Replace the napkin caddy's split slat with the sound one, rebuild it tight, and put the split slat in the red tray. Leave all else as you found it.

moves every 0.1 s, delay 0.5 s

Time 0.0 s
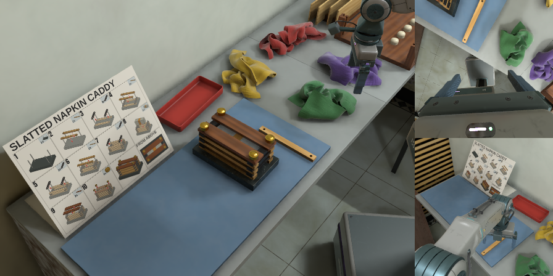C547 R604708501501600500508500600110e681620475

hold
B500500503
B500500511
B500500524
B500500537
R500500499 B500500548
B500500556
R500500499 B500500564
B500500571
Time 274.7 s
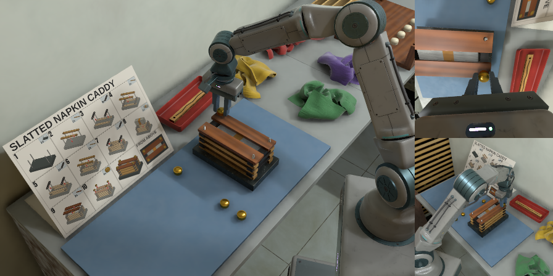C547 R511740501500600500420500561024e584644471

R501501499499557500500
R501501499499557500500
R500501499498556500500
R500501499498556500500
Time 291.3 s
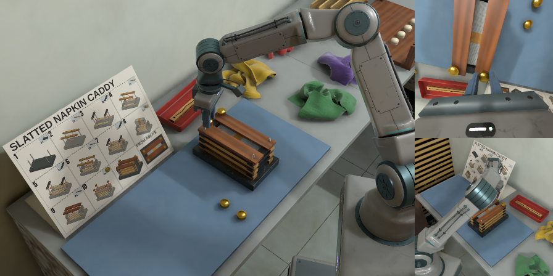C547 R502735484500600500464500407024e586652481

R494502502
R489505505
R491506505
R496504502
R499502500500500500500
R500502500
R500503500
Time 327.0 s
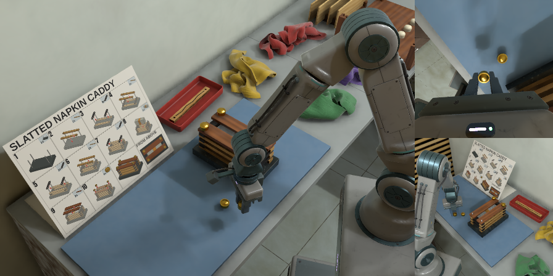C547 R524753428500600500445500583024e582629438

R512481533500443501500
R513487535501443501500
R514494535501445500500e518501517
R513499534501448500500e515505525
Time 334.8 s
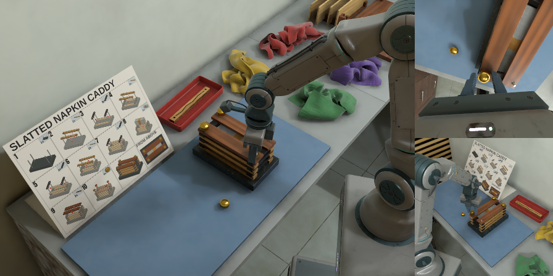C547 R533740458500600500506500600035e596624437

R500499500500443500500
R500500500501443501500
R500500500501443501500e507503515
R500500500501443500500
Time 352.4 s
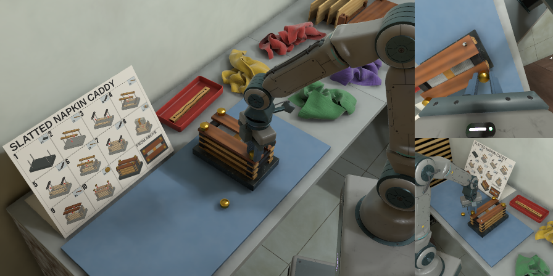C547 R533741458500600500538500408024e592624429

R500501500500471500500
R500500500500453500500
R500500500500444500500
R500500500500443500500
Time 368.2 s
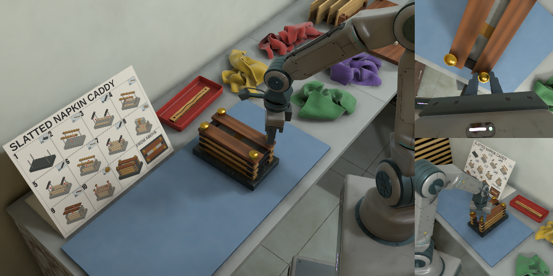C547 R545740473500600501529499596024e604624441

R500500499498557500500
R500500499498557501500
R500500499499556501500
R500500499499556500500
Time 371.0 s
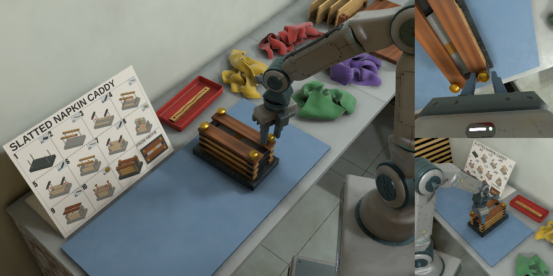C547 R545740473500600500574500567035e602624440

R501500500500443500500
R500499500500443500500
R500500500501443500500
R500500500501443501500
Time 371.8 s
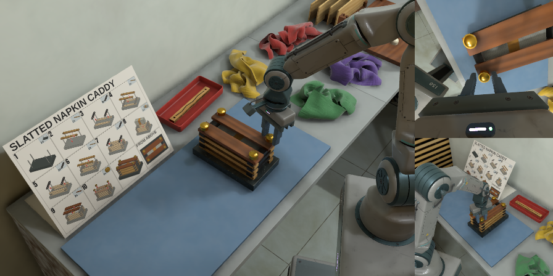C547 R545740473500600500433500574035e607625446

R500500500500443500500
R500500500500444501500e517516531
R500500500501448501500
R501500500501467501500
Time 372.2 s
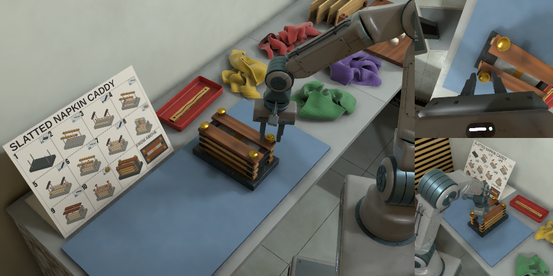C547 R545740473500600500401500490035e613628455

R500500500500487500500
hold
hold
R500500500500505500465
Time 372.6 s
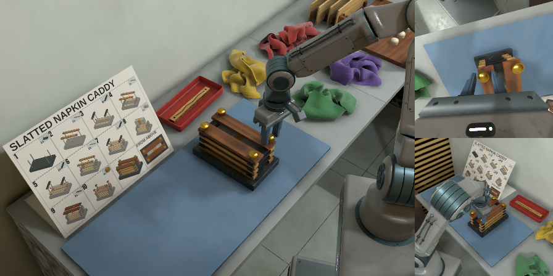C547 R545740473500600500432500427035e618632464

R500500500500511500500
R500500499500529500500
R500501499499546499500
R500501499499555499500
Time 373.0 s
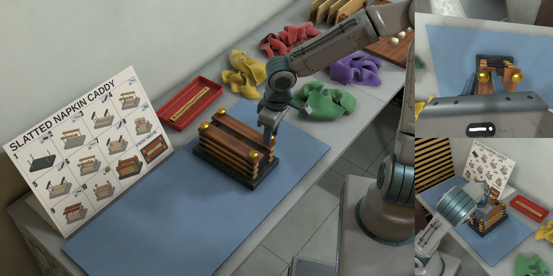C547 R546740473500600500449500414035e620635468

R500501499499557500500
R500501500499557500500
R500501500499557500500
R500501500499557500500
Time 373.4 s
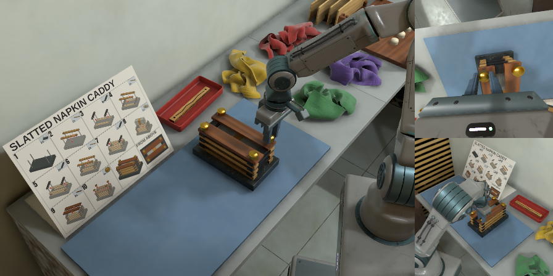C547 R546740473500600500419500441024e617631462

R500501500499557499500e490496487
R500501500499557499500
R500501500499557500500
R500501500499557500500
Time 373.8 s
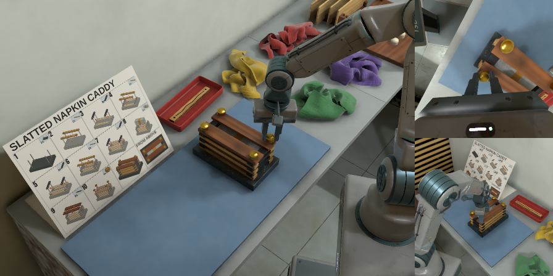C547 R546740473500600500400500510024e612627454

R500502500499556500500
R500502500499556500500
R500502499498557500500e496500497
R500502499498557500500
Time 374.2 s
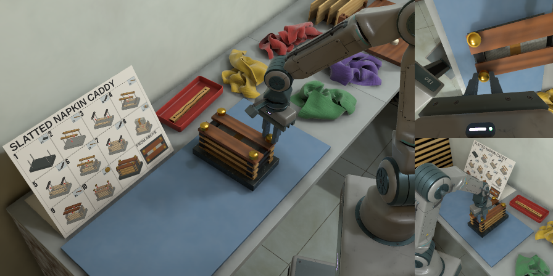C547 R545740473500600500441500581024e607625446

R500502499498557500500
R500502499499557500500
R500502499499557500500
R500502499499557500500
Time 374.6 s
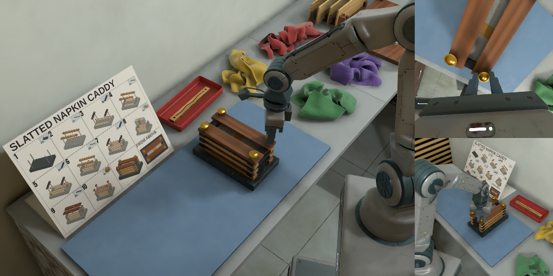C547 R545740473500600501530499595024e604624441

R500502499498557501500
R500502499498557501500e498500500
R500502499499556500500
R500502500499556500500
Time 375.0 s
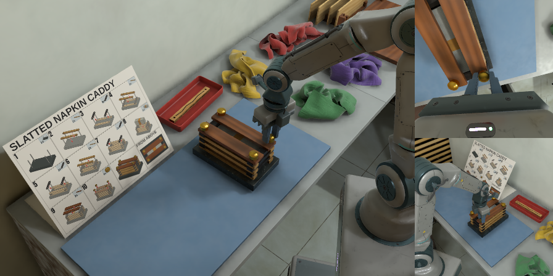C547 R545740473500600501586499551024e602623439

R500502500499557500500
R500502500499557500500
R500502500499553500500
R500502500499534500500
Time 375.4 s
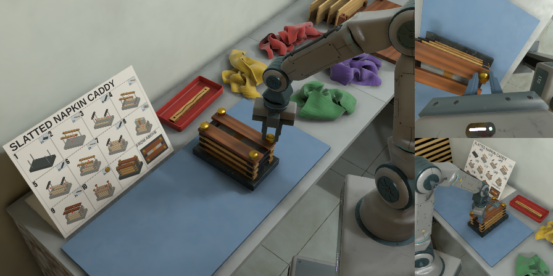C547 R545740473500600500596500470024e601623437

hold
R500502500500502500500
hold
hold
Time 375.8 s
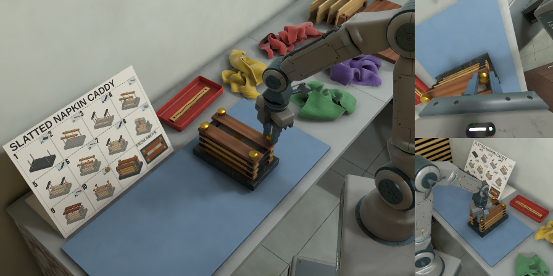C547 R546740473500600500535500406024e599623435

R500502500500495500511
R500502500500488500500
R500501500500471500500
R500500500500454500500e504501506
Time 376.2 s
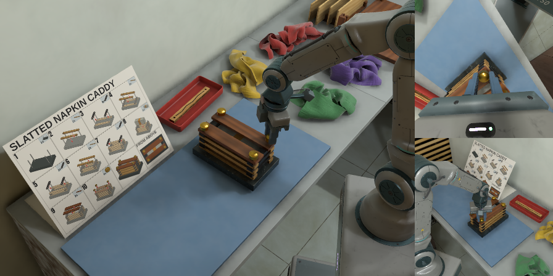C547 R546740473500600500523500403024e599623435

R500500500500444500500
R500500500500443500500
R500500500501443500500
R500500500501443500500
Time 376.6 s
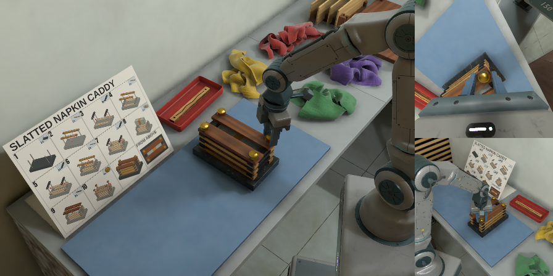C547 R545740473500600500535500406035e599623435

R500500500500443500500
R500500500500443500500
R500500500500443500500e505501507
R500500500501443500500
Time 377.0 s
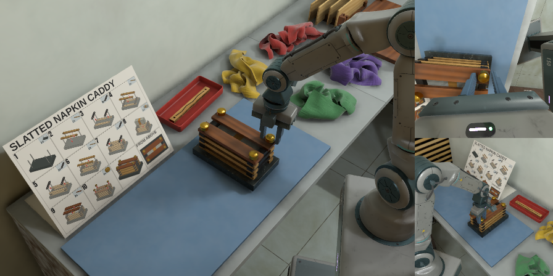C547 R546740473500600500595500470035e601623437

R500500500501443500500
R500500500500443500500
R500500500500444500500e506501509
R500499500501444500500
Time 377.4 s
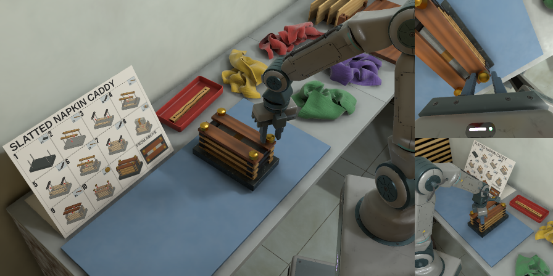C547 R546740473500600500586500550035e602624439

R500499500501443500500
R500500499500443500500
R500500500500443500500e508503512
R500500500501443501500
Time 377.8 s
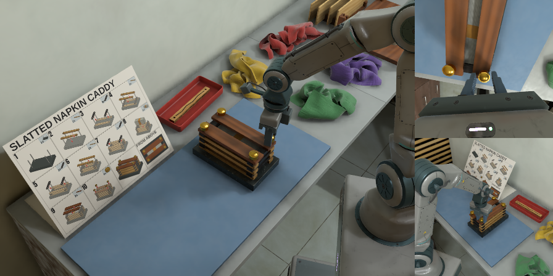C547 R545740473500600500531500595035e603624441

R500500500501443501500
R500500500501443500500
R500500500501444500500e512507520
R500500500500444500500
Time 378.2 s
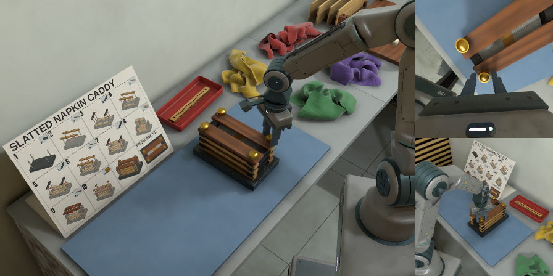C547 R546740473500600500450500587035e606625445

R501500500500443500500
R500500500501443501500
R500500500501443501500
R500500500501447500500
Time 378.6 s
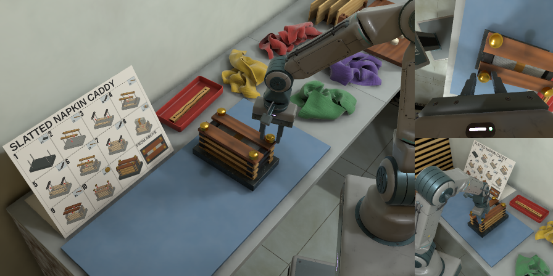C547 R545740473500600500402500521035e610626450

R500500500500467500500
R500500500500488500500
hold
hold
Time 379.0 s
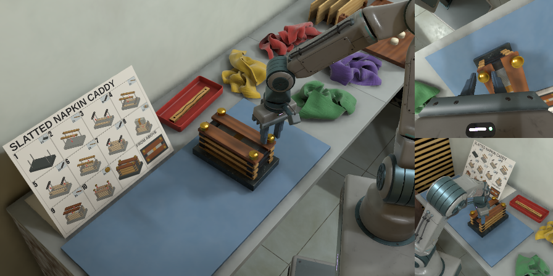C547 R546740473500600500419500442035e616630460

R500500500500505500465
R500500499500511500500
R500500499499529500500
R500500499499546500500
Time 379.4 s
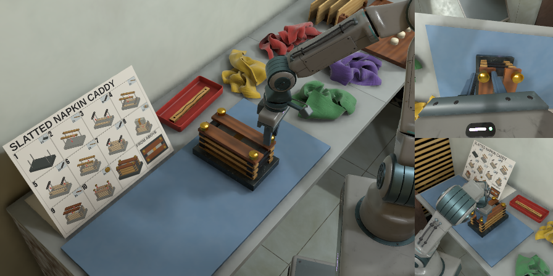C547 R546740473500600500449500414035e620635468

R500500499499555500500
R500500499499557500500
R500500500499557500500
R500500500499557500500
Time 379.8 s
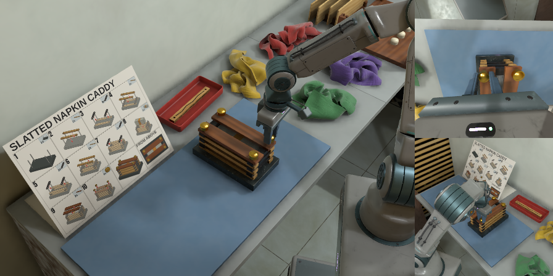C547 R546740473500600500432500427024e618633465

R500501500499557499500
R500501500499557499500e491496487
R500501500499557500500
R500501500499557500500
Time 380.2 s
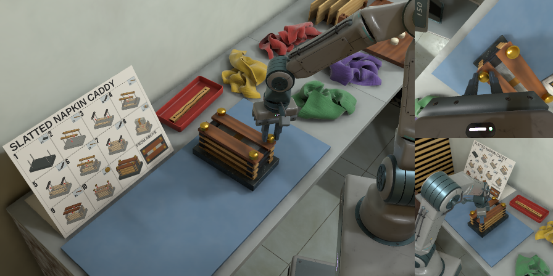C547 R546740473500600500401500489024e613628456

R500501500499556500500
R500501500499556500500
R500501500498557500500
R500501500498557500500e496499497
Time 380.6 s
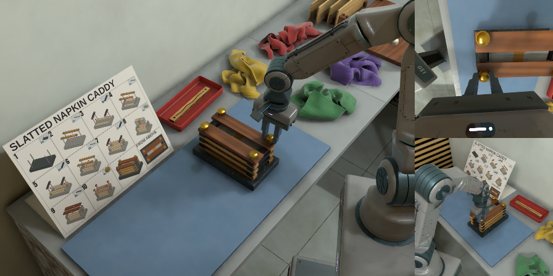C547 R545740473500600500425500567024e608625447

R500501499498557500500
R500501499499557500500
R500501499499557500500
R500501499498557500500
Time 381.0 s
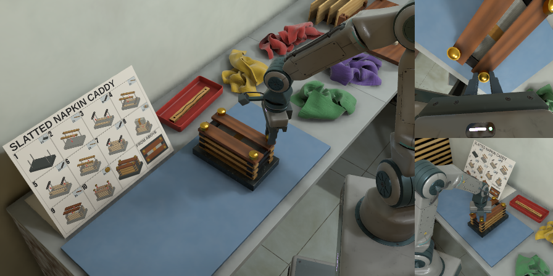C547 R545740473500600501499499600024e605624442

R500501499498557500500
R500501499499557500500
R500501499499557500500e499500499
R500501500499557501500
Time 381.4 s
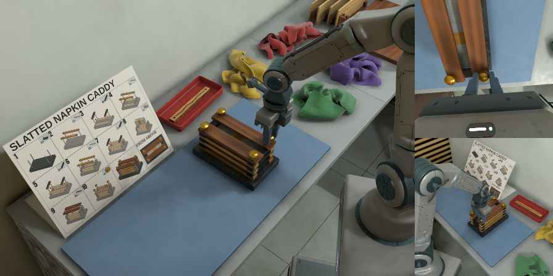C547 R545740473500600501573499568024e603624440

R500501500499557501500
R500501500499557500500
R500501500499557500500
R500501500499553500500
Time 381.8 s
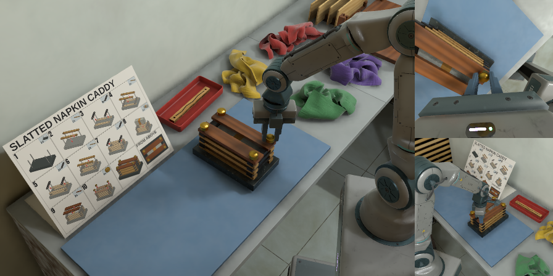C547 R545740473500600501600500491024e601623437

R500501500500533500500
R500501500500513500500
hold
hold
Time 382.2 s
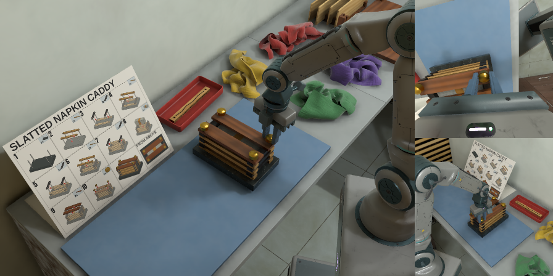C547 R546740473500600500551500414024e599623436

R500501500500495500511
R500501500500488500500
R500501500500470500500
R500500500500453500500
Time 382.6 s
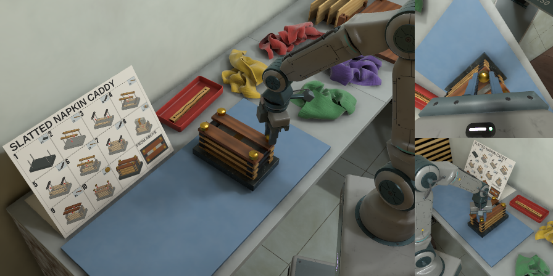C547 R546740473500600500523500403024e599623435

R500500500500445500500e504500506
R500500500500444500500
R500500500500443500500
R500500500501443500500
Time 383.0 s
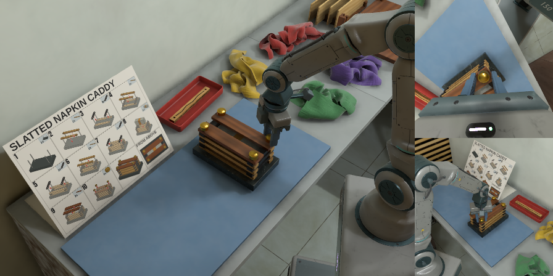C547 R546740473500600500535500406035e599623435

R500500500501443501500
R500500500500443500500
R500500500500443500500e505501508
R499500500501443500500
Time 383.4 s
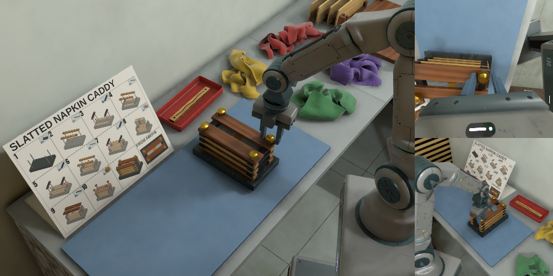C547 R546741473500600500591500459035e600623437

R500500500501443500500
R500499500501443500500
R500499500500443500500
R500500500500443500500
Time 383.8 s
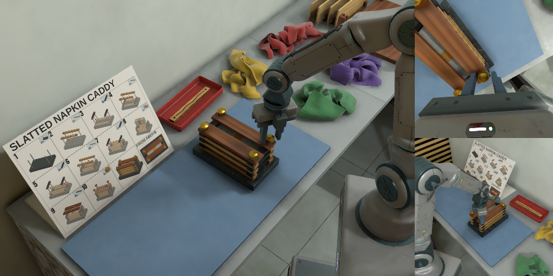C547 R546741473500600500591500541035e601623438

R500500500501443500500e507502511
R500500500501444500500
R501500500501444500500
R500500499500443500500
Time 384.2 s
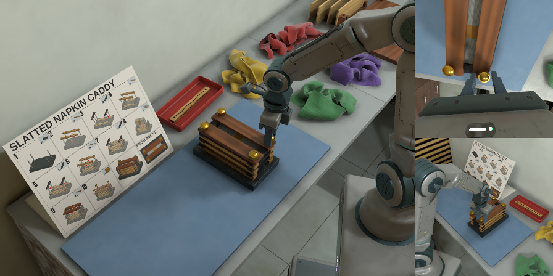C547 R546740473500600500521500598035e604624442

R500500500500443500500
R500500501501443501500
R500500500501443501500e513507518
R500499499501443500500
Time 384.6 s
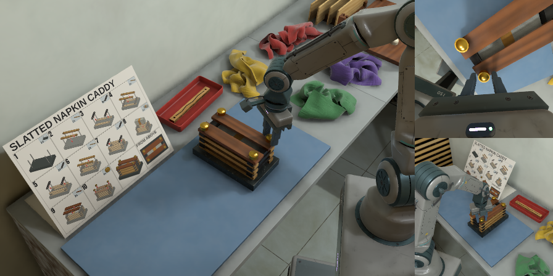C547 R546740473500600500442500581035e607625446

R500500500500444500500
R500500500500444500500
R500500500501443501500
R500500500501447501500
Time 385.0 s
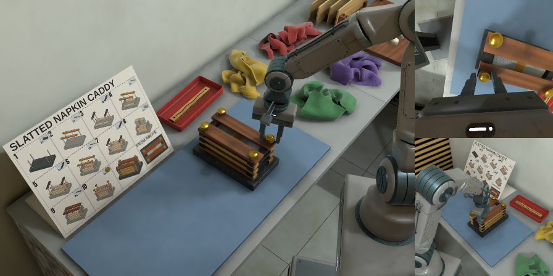C547 R546741473500600500401500511035e611627452

R500500500500467500500
R500500500500488500500
hold
hold
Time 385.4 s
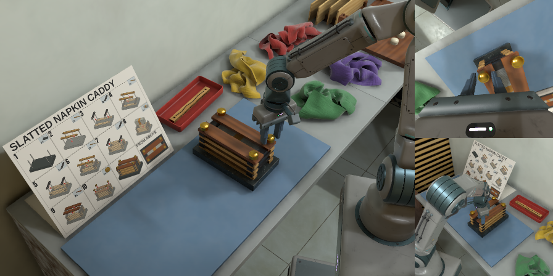C547 R546741473500600500419500442035e615630460

R500500500500504500465
R500500500500511500500
R500500500500529500500
R499500500499546500500
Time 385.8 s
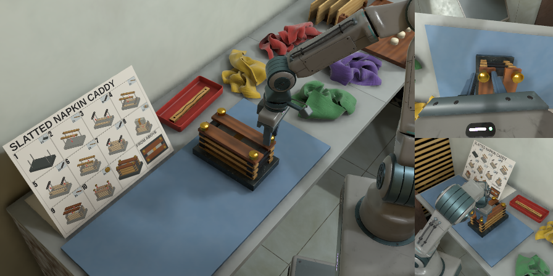C547 R546741473500600500448500414035e619634467

R500500500499555499500
R500500500499557500500
R500501500499557500500
R500501500499557500500
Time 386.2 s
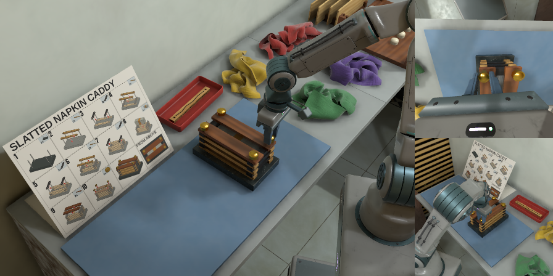C547 R546741473500600500438500421025e619634466

R500501500499557499500e489495485
R500501500499556499500
R500501500499556500500
R500501500499557500500
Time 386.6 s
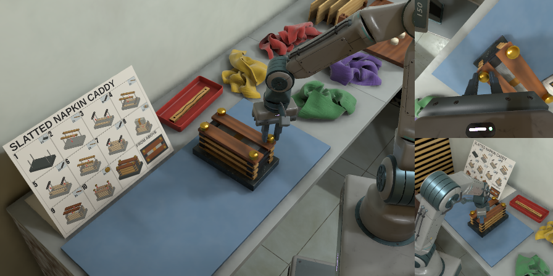C547 R546740473500600500400500500024e611627453

R500501500499557499500
R501501500499557499500e494499495
R501501500499557500500
R501501500499557500500
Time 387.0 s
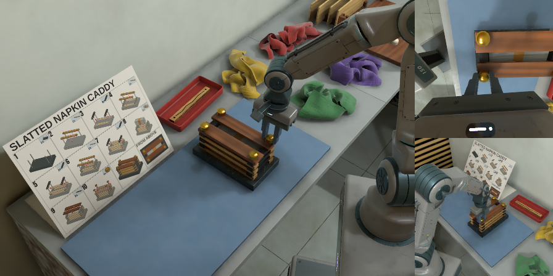C547 R545740473500600500432500574024e607625446

R501501500498557500500
R501501500498557500500
R501501499498557500500
R501501499499557500500
